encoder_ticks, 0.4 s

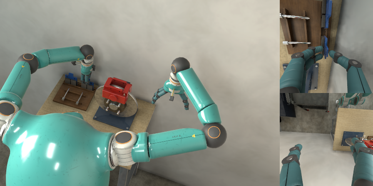R joints 88 100 -55 116 112 -101 -49, 358 -366 351, 0 0 -100, 0 100 0, 126, tips 0 -75 146, 12 74 147, -12 74 147. L joints 90 31 -80 62 -99 74 48, 602 85 98, 15 2 -99, 99 -6 15, 15, tips 0 15 144, 12 -17 145, -12 -17 145. Torso joints 475. Base. Camera -690 -316 1612, 64 5 -76, 21 -97 11
3045,3183,1425,3362,3327,903,1490,126,0,-75,146,12,74,147,-12,74,147,3071,2402,1135,2756,924,2894,2593,15,0,15,144,12,-17,145,-12,-17,145,475,0,0,2048

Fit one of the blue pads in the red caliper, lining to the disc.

3045,3183,1425,3362,3327,903,1490,126,0,-75,146,12,74,147,-12,74,147,3068,2398,1134,2750,922,2889,2591,6,0,20,146,12,-18,147,-12,-18,147,475,0,0,2048
